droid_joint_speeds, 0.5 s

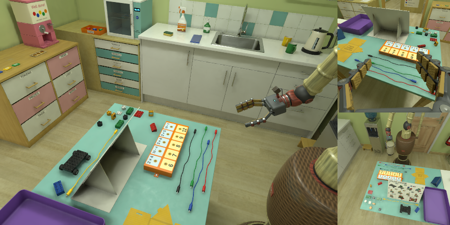R joints 62 -11 53 119 84 63 19, 404 -175 302, 81 36 -46, 43 -90 3, 107. Torso joints 258. Base. Camera 486 689 887, 25 -76 -60, -93 -36 6

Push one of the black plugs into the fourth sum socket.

[-0.33, 0.44, -0.29, -0.47, -0.67, -0.31, 0.53, 0.70, 0.000, 0.000, 0.000, 0.000]
